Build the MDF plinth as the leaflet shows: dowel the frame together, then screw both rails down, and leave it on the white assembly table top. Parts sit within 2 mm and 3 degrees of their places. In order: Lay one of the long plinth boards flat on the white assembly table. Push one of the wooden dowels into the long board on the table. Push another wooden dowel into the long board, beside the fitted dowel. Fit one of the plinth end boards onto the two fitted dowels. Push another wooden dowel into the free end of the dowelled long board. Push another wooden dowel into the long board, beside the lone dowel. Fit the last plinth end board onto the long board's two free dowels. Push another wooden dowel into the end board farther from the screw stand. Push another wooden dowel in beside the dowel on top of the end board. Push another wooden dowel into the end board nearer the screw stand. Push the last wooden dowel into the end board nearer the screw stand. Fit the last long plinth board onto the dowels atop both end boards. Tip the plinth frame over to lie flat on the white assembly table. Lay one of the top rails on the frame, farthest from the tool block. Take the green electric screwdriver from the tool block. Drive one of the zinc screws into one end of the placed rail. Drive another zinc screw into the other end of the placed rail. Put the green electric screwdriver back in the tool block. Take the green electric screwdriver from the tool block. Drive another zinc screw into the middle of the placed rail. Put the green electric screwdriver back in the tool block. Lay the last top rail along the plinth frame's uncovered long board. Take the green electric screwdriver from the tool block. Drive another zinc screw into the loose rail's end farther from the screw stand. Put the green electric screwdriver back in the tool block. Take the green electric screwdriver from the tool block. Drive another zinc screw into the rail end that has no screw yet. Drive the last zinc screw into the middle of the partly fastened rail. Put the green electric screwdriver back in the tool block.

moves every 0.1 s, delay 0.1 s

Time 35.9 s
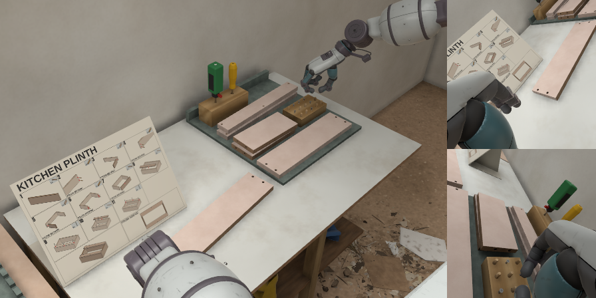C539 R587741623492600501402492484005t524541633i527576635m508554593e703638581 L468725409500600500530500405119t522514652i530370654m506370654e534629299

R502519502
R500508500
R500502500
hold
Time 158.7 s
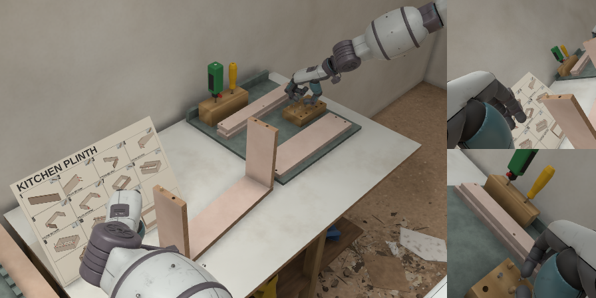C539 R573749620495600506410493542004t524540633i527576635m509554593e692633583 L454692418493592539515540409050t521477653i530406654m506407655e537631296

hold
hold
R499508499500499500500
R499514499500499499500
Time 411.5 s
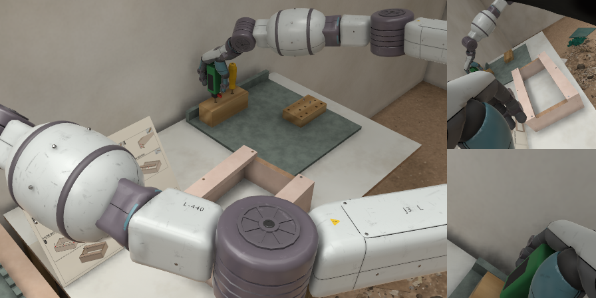C539 R493729618500600500426500568058t522519653i533597654m509597655e619651561 L438666411499600500441500419051t521478653i530407655m506407655e514614337

hold
hold
R501500500
hold
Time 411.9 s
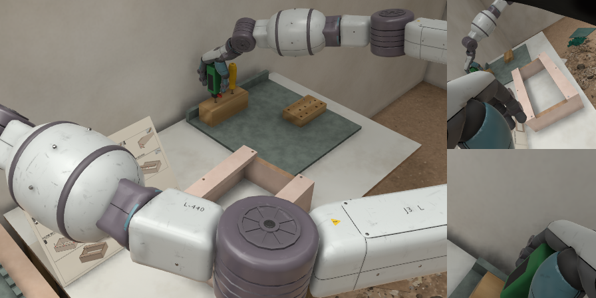C539 R493729618500600500426500567058t522519653i533597654m509597655e619651561 L438666411499600500441500419051t521478653i530407655m506407655e514614337

hold
hold
Rt500504501i500497501m500496500
Rt500506501i500495501m500495500
Ri500495500m500495500
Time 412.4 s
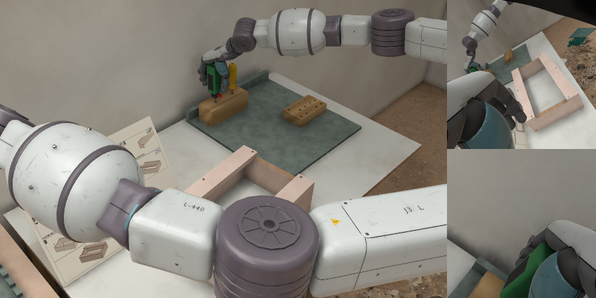C539 R494729618500600501426500567057t522519653i533597655m509596655e619651562 L438666411499600500441500419051t521478653i530407655m506407655e514614337

Rt500505500i500494500m500495500
Rt500504500i500493500m500495500
Rt500504500i500494500m500495500
Rt500504500i500493500m500495500
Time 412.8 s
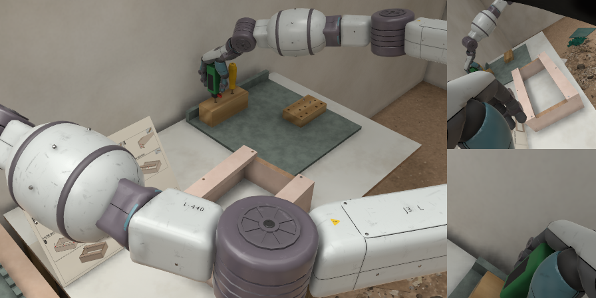C539 R494729618500600500426500568043t522526654i533590655m509590655e619651562 L438666411499600500441500419051t521478653i530407655m506407655e514614337

Rt500499500i500498500m500495500
Rt500502499i500497499m500499499
Rt501518496i499491497m500493497
Rt503535490i498484496m499487495
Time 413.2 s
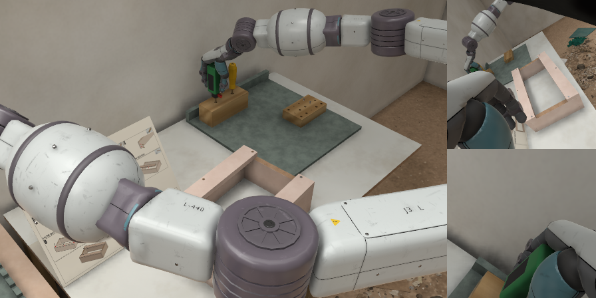C539 R494729618500600500426500568040t522525654i534586655m509585655e619651562 L438666411499600500441500419051t521478653i530407655m506407655e514614337

Rt504545484i498479494m499481493
hold
Ri497477493m499480493
Ri497477493m499480492
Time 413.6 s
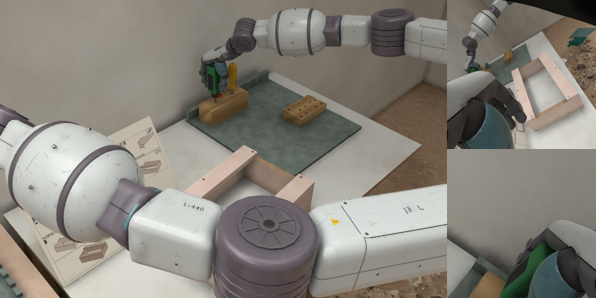C539 R494729618500600500426500568036t521530653i534585655m509585654e619651562 L438666411499600500441500419051t521478653i530407655m506407655e514614337

hold
hold
hold
R500499500
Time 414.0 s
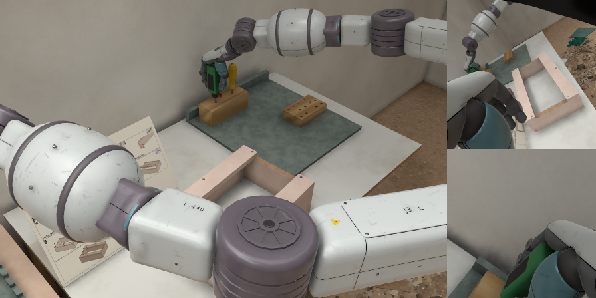C539 R494729618500600500426500568035t521530653i534585655m510585654e619651562 L438666411499600500441500419051t521478653i530407655m506407655e514614337

hold
R500498500
hold
hold
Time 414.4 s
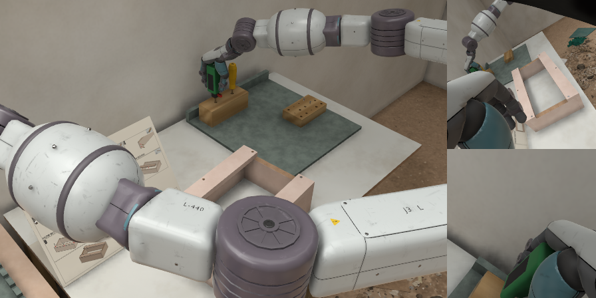C539 R494729618500600500426500568035t521530653i534585655m510585654e619651562 L438666411499600500441500419051t521478653i530407655m506407655e514614337

hold
R500491500t506542485
R500481500e503488505
R500470500e505483508
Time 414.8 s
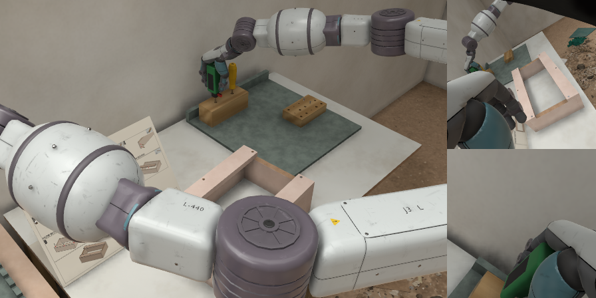C539 R494728618500600500426500568035t521529653i534585655m510585654e619650562 L438666411499600500441500419051t521478653i530407655m506407655e514614337

R500462500e506482508
R501459500e506481508
R503457500500499500500e510480510
R520463498499497500500e528483519
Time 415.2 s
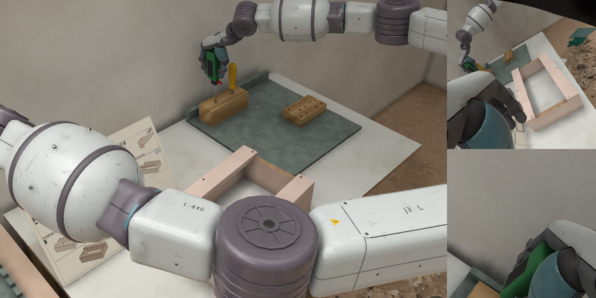C539 R494713618500600501426500568035t522529653i534585655m510585654e622642565 L438666411499600500441500419051t521478653i530407655m506407655e514614337

R538472497499495499500e547487527
R550479499499496500500e558490529
R555487498499497500500e560493525
R557493498499497499500e560495520
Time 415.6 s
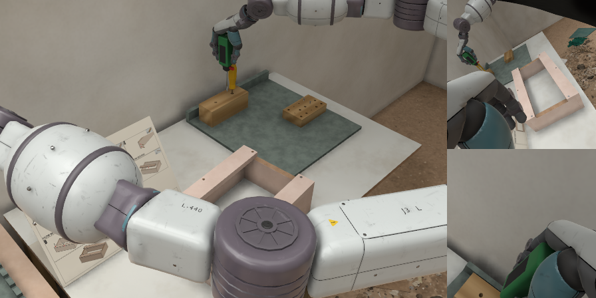C539 R507700617500600501423500564035t522529653i534585655m510585654e640636575 L438666411500600501441500419051t521478653i530407655m506407655e514614337

R555496499499496499500e558496516
R554501504500494499500e555497512
R554504510500492499500e553498509
R554503515499492499500e552497506
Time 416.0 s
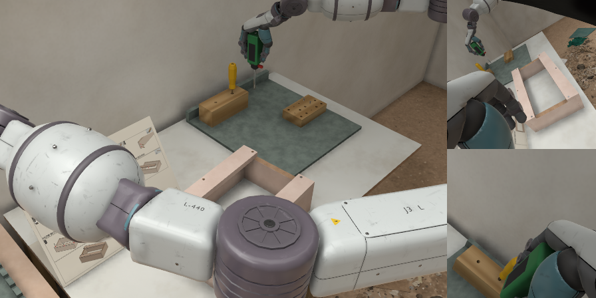C539 R531699617501600502419500559035t522529653i534585655m510585654e666635582 L438666411500600500441500419051t521478653i530407655m506407655e514614337

R555505517499493499500e550498504
R554504517499494500500e550498501
R554502516499495500500e549496499
R554503515498496500500e548495497
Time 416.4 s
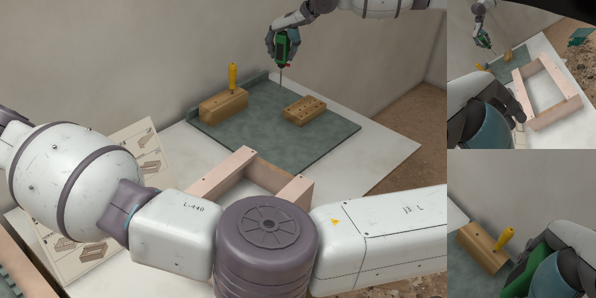C539 R555701623501600502413500550035t522529653i534585655m510585654e688634583 L438666412500600500441500419051t521478653i530407655m506407655e514614337

R553509513498496500500e545497495
R547515512499497501500e539499494
R538520509499498501500e528499495
R523525505
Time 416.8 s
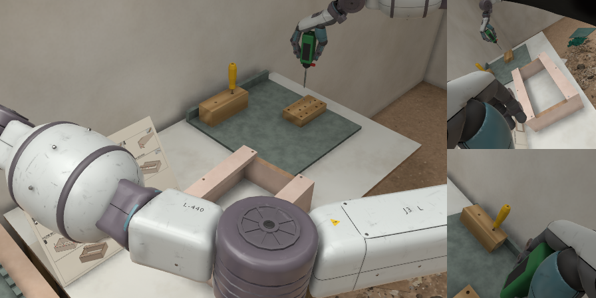C539 R577704628500600501410499544035t522529653i534585655m510585654e708632581 L438666411499600501441500419051t521478653i530407655m506407655e514614337

R508520502
R500510500
hold
hold
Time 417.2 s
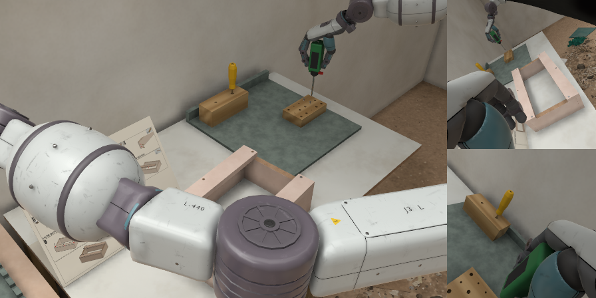C539 R583713629500600500410500544035t522529653i534585655m510585654e711633580 L438666412499600500441500419051t521478653i530407655m506407655e514614337

R501498500t507542484m498480492
hold
hold
R499507500
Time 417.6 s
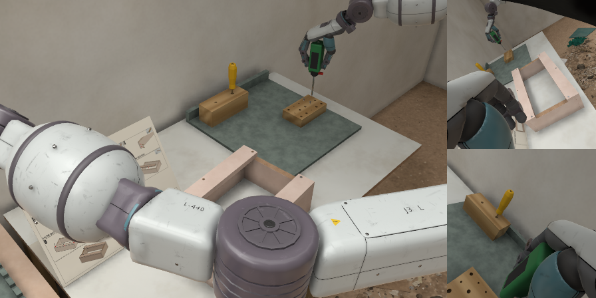C539 R583713629500600500410500544035t523529653i534585655m509585654e711633580 L438666411499600500441500419051t521478653i530407655m506407655e514614337

R498514500
R499513500
R500508500
R501505500
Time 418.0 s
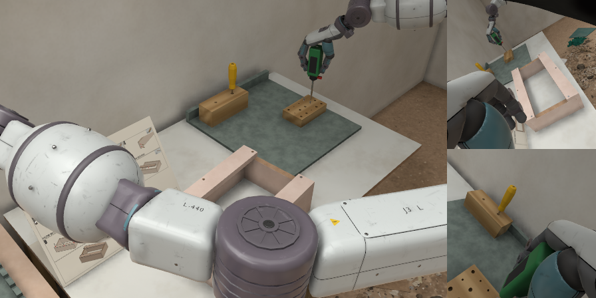C539 R583718629500600500410500544035t524529653i534585655m509585654e710635580 L438666411500600500441500419051t521478653i530407655m506407655e514614337

R500505500
R500504500t504542484
R500506500
hold
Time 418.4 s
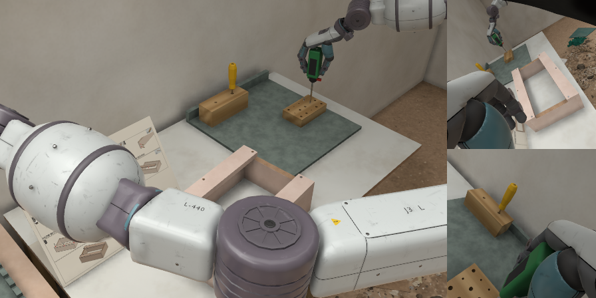C539 R583719629500600500410500544035t523530653i534585655m509585654e710635580 L438666411499600500441500419051t521478653i530407655m506407655e514614337

hold
hold
hold
R501499500500499501500
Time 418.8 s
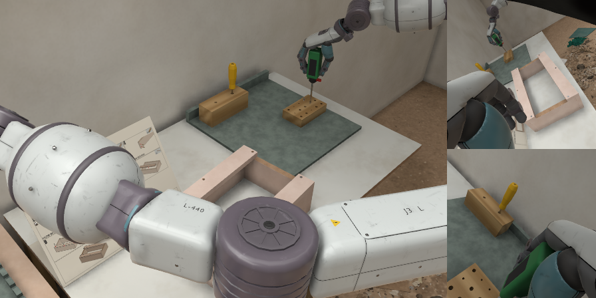C539 R582720629500600500410500544035t523530653i534585655m509585654e709635580 L438666411500600500441500419051t521478653i530407655m506407655e514614337

R501492499501499502500
R500484500
R499475500500500500500
R499473499
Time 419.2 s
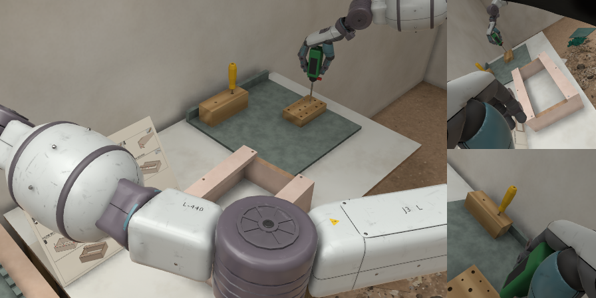C539 R583717630498600501410498543035t523529653i534585655m509585654e711635580 L438666412499600500441500419051t521478653i530407655m506407655e514614337

R499473497
R495477483
R490480468
R485484457e498494501
